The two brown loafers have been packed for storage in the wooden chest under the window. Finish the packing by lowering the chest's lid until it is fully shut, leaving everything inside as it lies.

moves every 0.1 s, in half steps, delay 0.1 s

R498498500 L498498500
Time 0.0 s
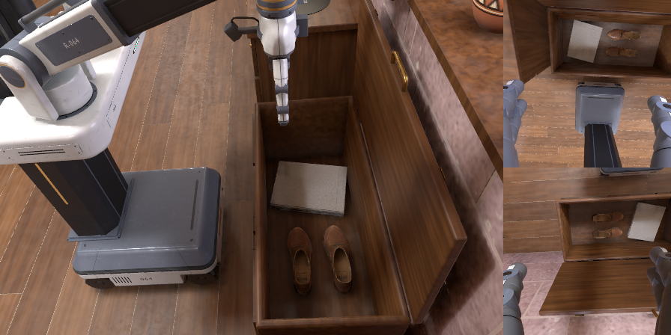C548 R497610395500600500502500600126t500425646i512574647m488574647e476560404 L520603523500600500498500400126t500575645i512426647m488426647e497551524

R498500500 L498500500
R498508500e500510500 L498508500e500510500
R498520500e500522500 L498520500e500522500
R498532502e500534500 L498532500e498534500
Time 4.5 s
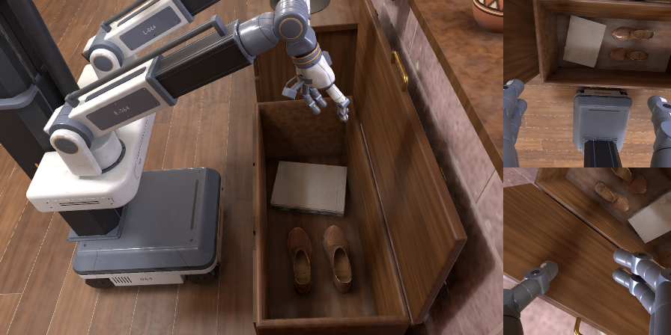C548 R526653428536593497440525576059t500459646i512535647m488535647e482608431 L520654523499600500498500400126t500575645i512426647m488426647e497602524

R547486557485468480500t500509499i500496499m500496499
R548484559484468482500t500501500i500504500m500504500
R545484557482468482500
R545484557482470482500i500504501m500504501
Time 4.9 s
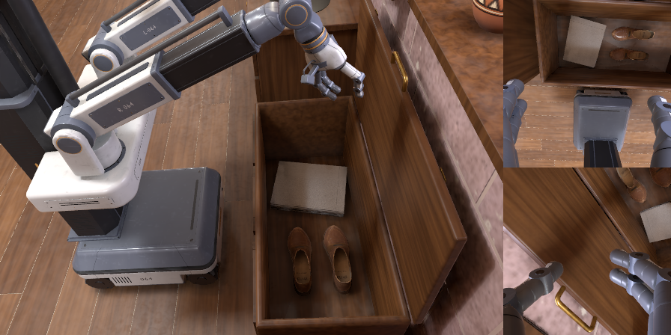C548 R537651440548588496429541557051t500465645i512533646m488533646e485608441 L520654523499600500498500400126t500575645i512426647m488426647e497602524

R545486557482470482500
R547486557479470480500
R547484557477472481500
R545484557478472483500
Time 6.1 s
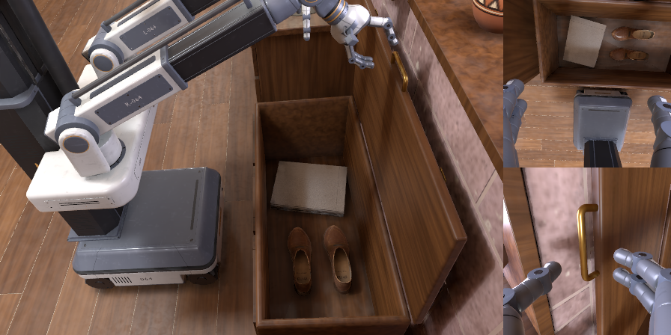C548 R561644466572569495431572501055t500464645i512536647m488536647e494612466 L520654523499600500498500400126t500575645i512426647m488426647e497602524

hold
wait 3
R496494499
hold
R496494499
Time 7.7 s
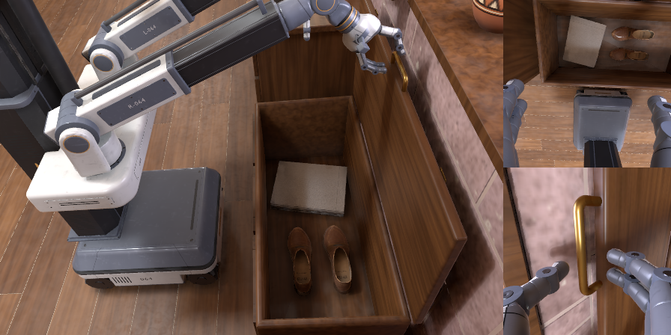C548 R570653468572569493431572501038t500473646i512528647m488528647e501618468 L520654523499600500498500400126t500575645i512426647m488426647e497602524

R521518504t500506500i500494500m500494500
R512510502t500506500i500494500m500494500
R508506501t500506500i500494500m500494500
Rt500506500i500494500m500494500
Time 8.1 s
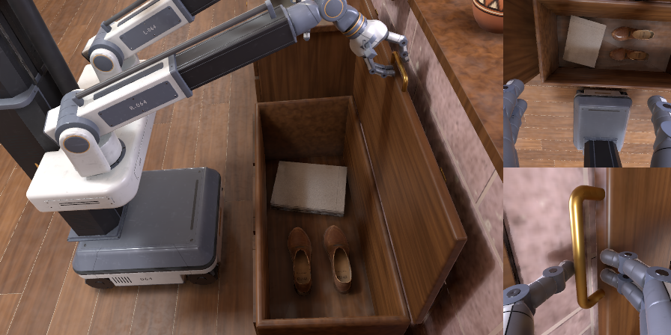C548 R574657469572569493431572501024t500480646i512521647m488521647e506622469 L520654523499600500498500400126t500575645i512426647m488426647e497602524

R500498500t500506500i500494500m500494500
Rt500501500i500494500m500494500
Ri500494500m500494500
Ri500494500m500494500
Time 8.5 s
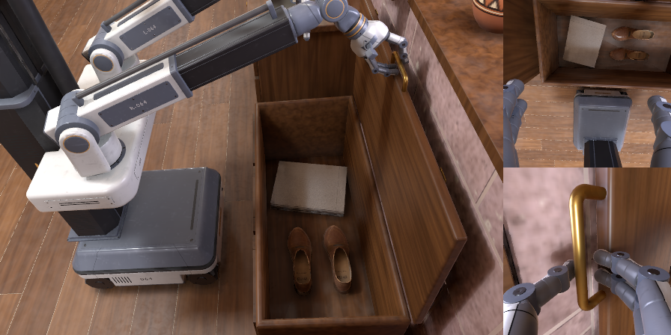C548 R574657469572569493431572501014t500483646i512514647m488514647e507622470 L520654523499600500498500400126t500575645i512426647m488426647e497602524

Ri500494500m500494500
Ri500494499m500494499
Rt500502499i500499499m500499499
Rt500508497i500496498m500496498
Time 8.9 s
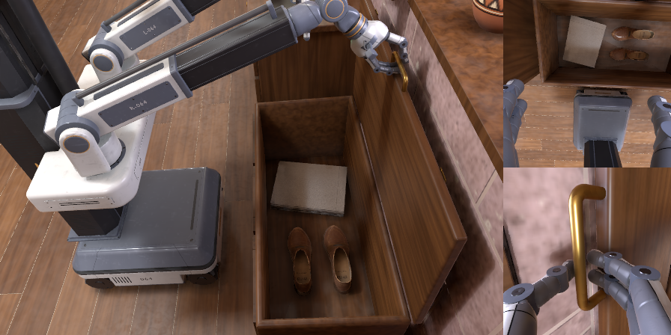C548 R574657469572569493431572501007t500483646i512507646m488507646e507623470 L520654523499600500498500400126t500575645i512426647m488426647e497602524

Rt500516493i500491495m500491495
Rt500523488i500485492m500485492
Rt500522488i500486492m500487493
Rt500516492i500487493m500489494
Ri500489495m500490495
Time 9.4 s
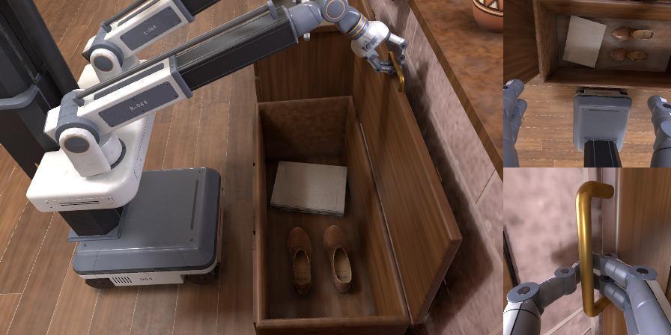C548 R574658469572569493431572501000t500494641i512501643m488500643e507623470 L521654523499600500498500400126t500575645i512426647m488426647e497602524

R492494501
R484492500498500502500t500514493
R470492500499500508500t500494503i500505502m500506503
R456494501500502514500t500503499i500498499m500499500
R440496501498502520500t500512494i500490495m500492496
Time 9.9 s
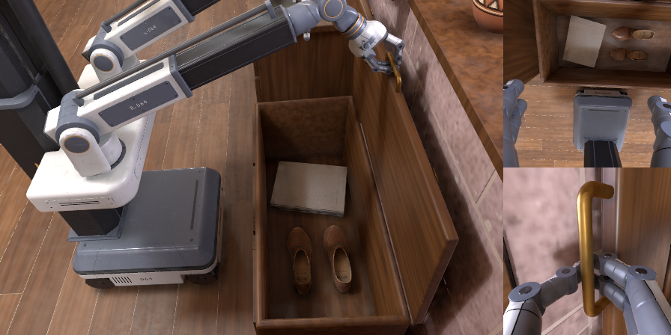C548 R572657469570571493429571501000t500494642i512502644m488501643e505622470 L521654523499600500498500400126t500575645i512426647m488426647e497602524

R426500501497502527500t500518490i500486493m500487494
R413504501498502531500i500486493
R405510500496502533500i500485493m500488494
R401514500496502533500m500488494
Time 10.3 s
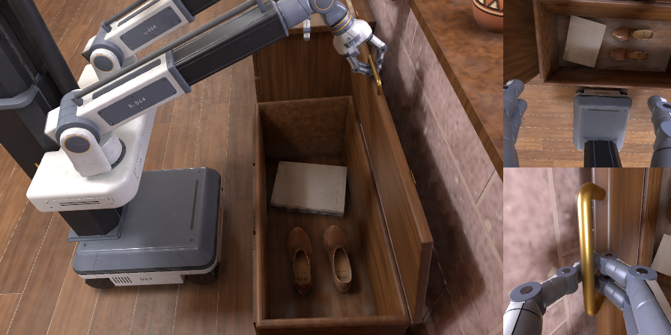C548 R558659469557581491418558501000t500495642i512502644m488501644e500618471 L521654523499600500498500400126t500575645i512426647m488426647e497602524

R401518500494502533500
R401524498494502533500t500516491m500488494
R401528498494502533500i500485492
R403532498494502531500
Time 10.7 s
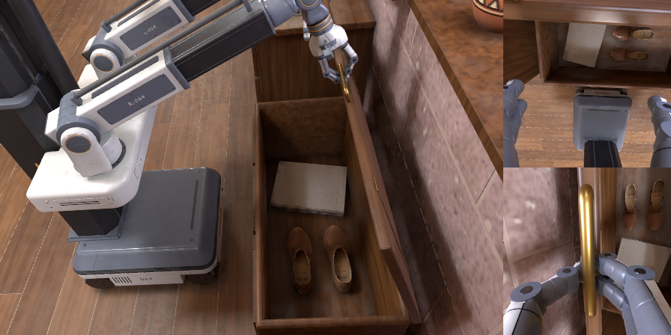C548 R538665469538592487407538501000t500495642i512502645m488500644e492617472 L520654523499600500498500400126t500575645i512426647m488426647e497602524

R405534500494502529500
R405538500494502529500
R407540499493502527500
R409544499493502525500m500487493
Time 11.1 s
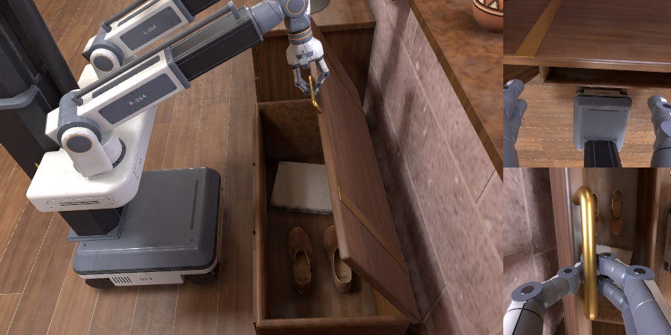C548 R518674470518597483402518501000t500496642i512502645m488500644e484623474 L521654523499600500498500400126t500575645i512426647m488426647e497602524

R411548499493500523500i500484491
R413552499493500523500
R417554498493500521500t500516491
R419558500492500519500
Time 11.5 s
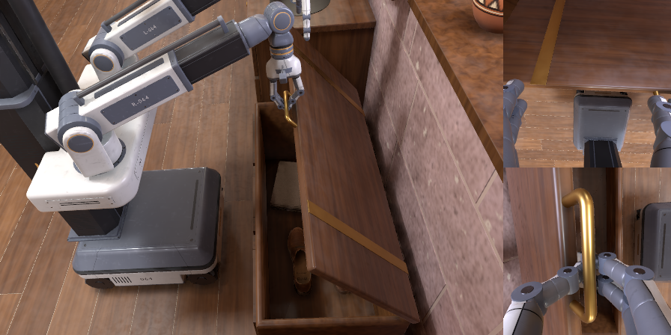C548 R500686470502598479400502501000t500496642i512502645m488500644e476633476 L521654523499600500498500400126t500575645i512426647m488426647e497602524

R423562499492500515500
R425566499494500513500
R430568501493500511500
R434570500493500509500i500485491
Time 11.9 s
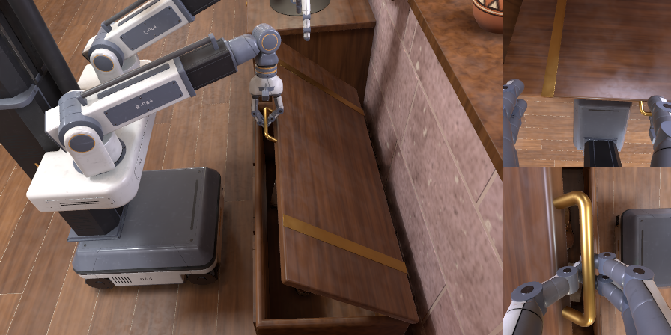C548 R485701469491596475400491501000t500495643i512502646m488499644e467646477 L521654523499600500498500400126t500575645i512426647m488426647e497602524

R436572500493498507500
R439576499494498503500
R443578499494500501500
R448580500496500499500
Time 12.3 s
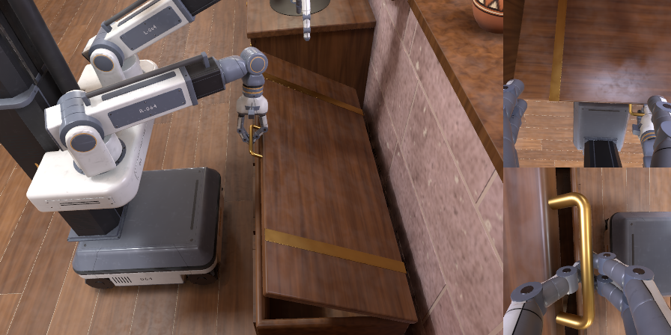C548 R473718470487595470401487501000t500494643i512501646m488499643e457661479 L521654523499600500498500400126t500575645i512426647m488426647e497602524

R450582500496500497500
R454584500495500493500
R458586499497500490500
R462588501497498488500
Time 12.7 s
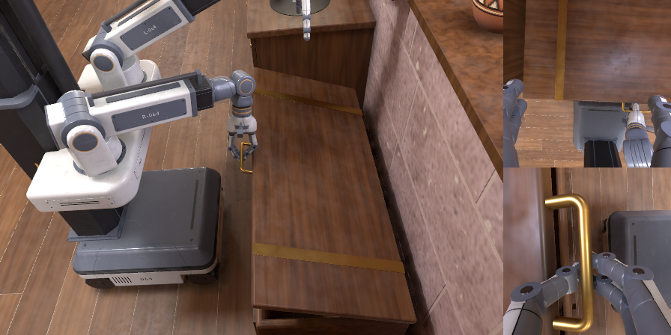C548 R464737470489594467401489502000t500494643i512501645m488498643e447676480 L521654523499600500498500400126t500575645i512426647m488426647e497602524

R466590500498500486500
R472586499500500484500
R476576499500500484500
R480562500500500484500
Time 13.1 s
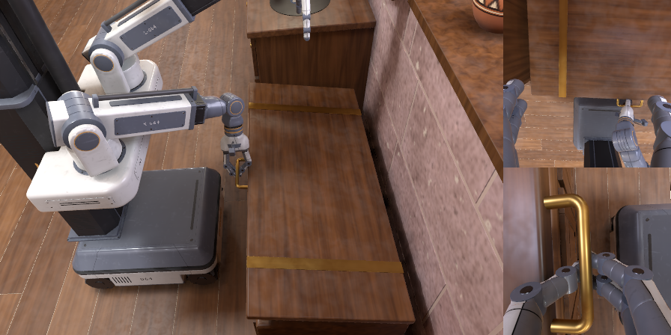C548 R458757470498594466400498501000t500494643i512501645m488498643e438691480 L521654523499600500498500400126t500575645i512426647m488426647e497602524

R484550500500500486500
R486538500501500488500
R488526499501500492500
R490518499501500494500
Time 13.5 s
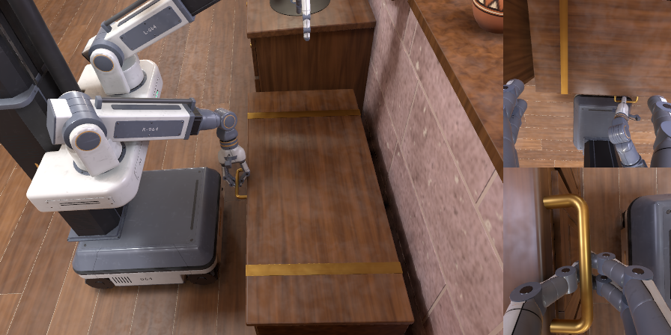C548 R457770470507594466400508501000t500493643i512501645m488498643e433701480 L521654523499600500498500400126t500575645i512426647m488426647e497602524

R490512499499500494500
R490508499499500494500
R490504499
R490504499500500496500
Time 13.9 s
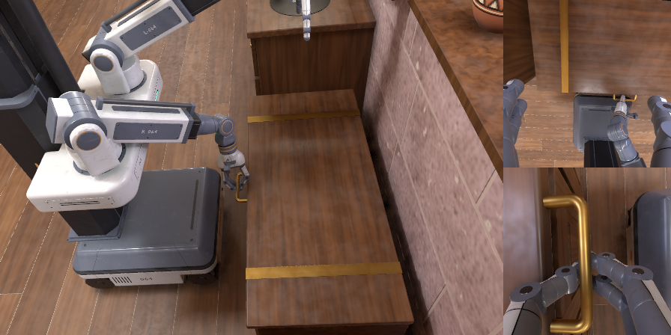C548 R457775470511594467401512501000t500493643i512501645m488498643e431705480 L521654523499600500498500400126t500575645i512426647m488426647e497602524

R490502499
R490502499t500519489m500489494
Ri500488493
Ri500488493
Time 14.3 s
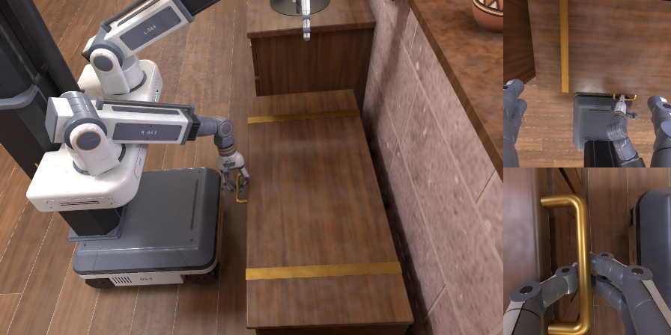C548 R457776470512593466401513501000t500493643i512499644m488498643e430706480 L520654523499600500498500400126t500575645i512426647m488426647e497602524

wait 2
Rt500510495i500494497m500495497
R490496499t500501500i500500501m500499500
R488494499t500499500i500502500m500501500
R488492499t500499500i500503500m500503500
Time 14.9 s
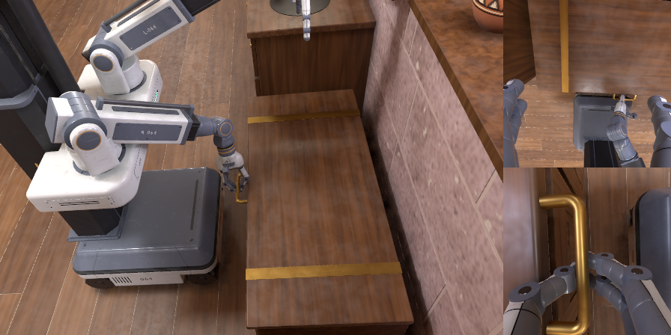C548 R456776470512593466401513501000t500490644i512499645m488498644e430706480 L520654523499600500498500400126t500575645i512426647m488426647e497602524

R490492499t500499499i500504500m500504500
R494488499500500502500t500496499i500512501m500513502
R498482500t500493498i500514501m500515502
R500476502500500504500t500494499i500513502m500513502
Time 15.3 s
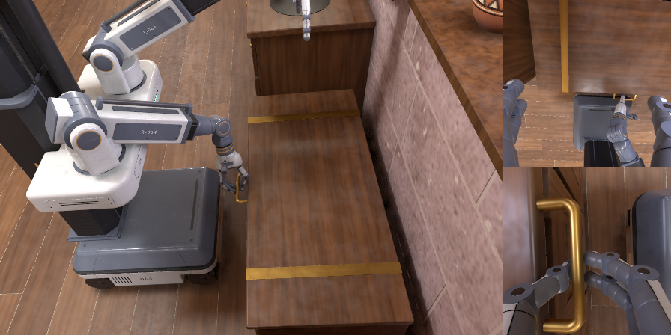C548 R455774469511593466401512501008t500481646i512507645m488506645e429705480 L520654523499600500498500400126t500575645i512426647m488426647e497602524

R504466501501500506500t500495499m500508501
R508456499499500510500m500505501
R510442501499500512500t500501500i500502500
R510430501500500514500t500505501
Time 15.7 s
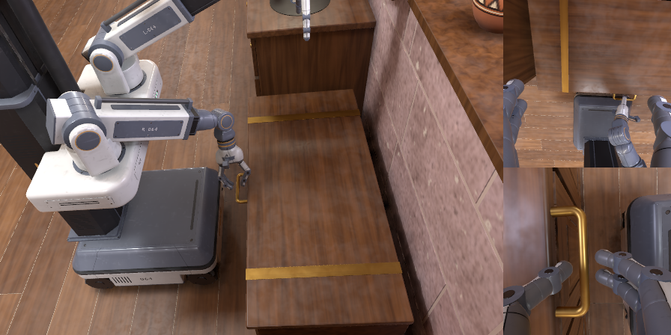C548 R456767470506594466400507501024t500476645i512517647m488517646e431700480 L520654523499600500498500400126t500575645i512426647m488426647e497602524

R512422501500500514500i500501500
R516420500500500514500
R516426500499500512500
R516434500499500510500
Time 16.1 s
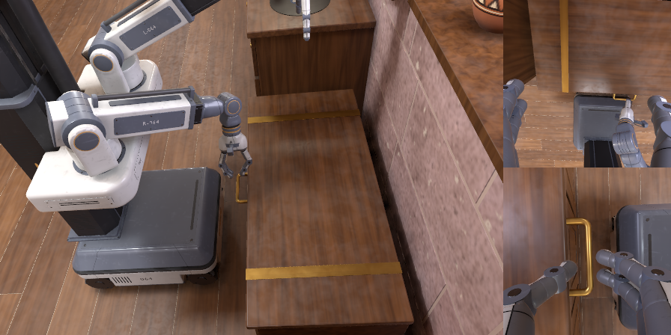C548 R458752470497594466400497501020t500481645i512518646m488518646e438689480 L520654523499600500498500400126t500575645i512426647m488426647e497602524

R512450501499502508500
R508464501501502506500
R504480500
hold
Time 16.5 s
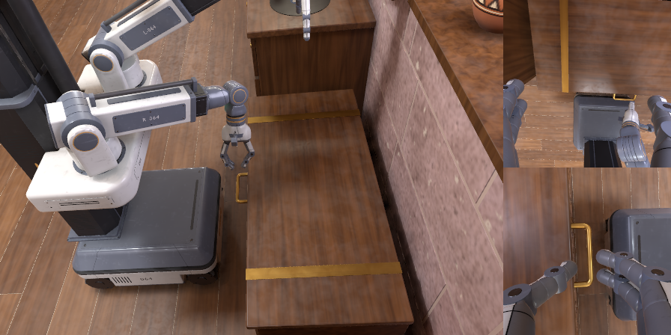C548 R460743470491594467400491501020t500481645i512518646m488518646e443681480 L520654523499600500498500400126t500575645i512426647m488426647e497602524

hold
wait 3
R500500500
hold
hold
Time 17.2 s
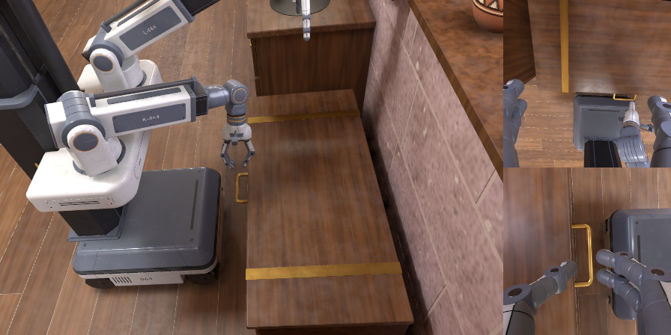C548 R461743470491594467400491501020t500481645i512518646m488518646e443680480 L520654523499600500498500400126t500575645i512426647m488426647e497602524

R500498500
hold
Rt500496500i500505500m500505500
Rt500487500i500513500m500513500
R500496500t500480500i500520500m500520500
Rt500475500i500525500m500525500
Rt500474500i500527500m500527500
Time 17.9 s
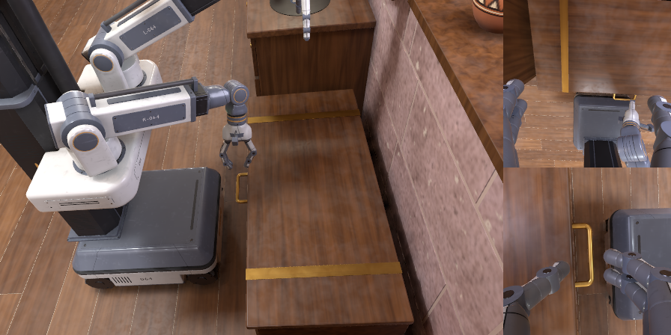C548 R461743470491594467400491501043t500469646i512529647m488529647e444680480 L520654523499600500498500400126t500575645i512426647m488426647e497602524

Rt500473500i500528500m500528500
R498498500t500473499i500527499m500527499
Rt500482499i500515500m500515500
Ri500511499m500510499
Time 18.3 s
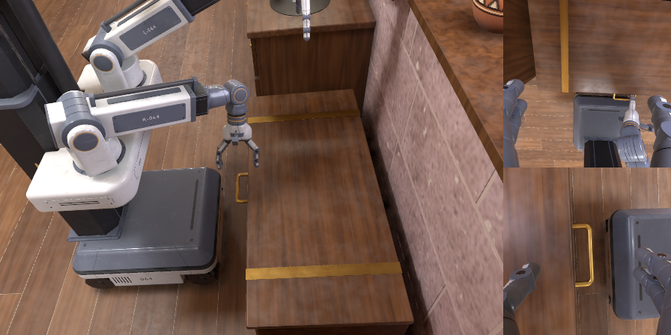C548 R461742470491594467400491502111t500435646i512563647m488563647e444680480 L520654523499600500498500400126t500575645i512426647m488426647e497602524

Rt500497500m500505500
Rt500498500
hold
hold
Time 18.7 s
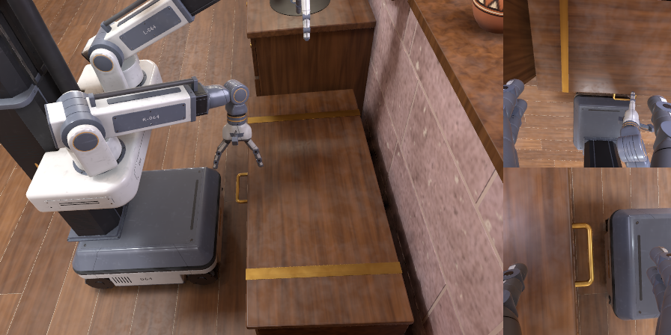C548 R461742470491594467400491501126t500426645i512574646m488574647e444680480 L520654523499600500498500400126t500575645i512426647m488426647e497602524

hold
hold
hold
hold
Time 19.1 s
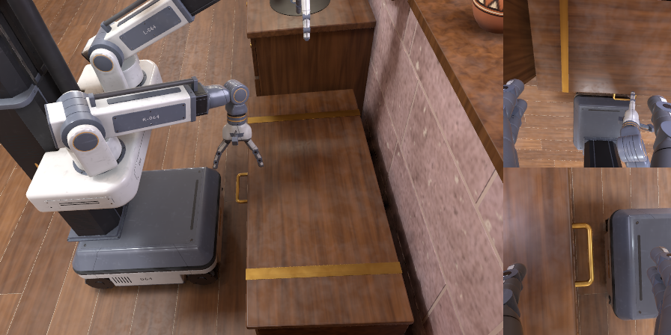C548 R461742470491594467400491501126t500425645i512574646m488574647e444680480 L520654523499600500498500400126t500575645i512426647m488426647e497602524

hold
hold
hold
hold
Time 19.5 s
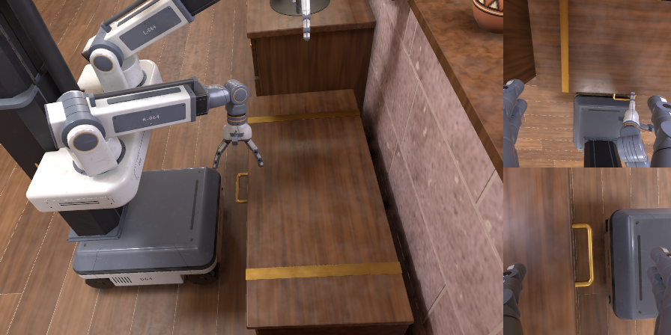C548 R461742470491594467400491501126t500425645i512574646m488574647e444680480 L520654523499600500498500400126t500575645i512426647m488426647e497602524

done
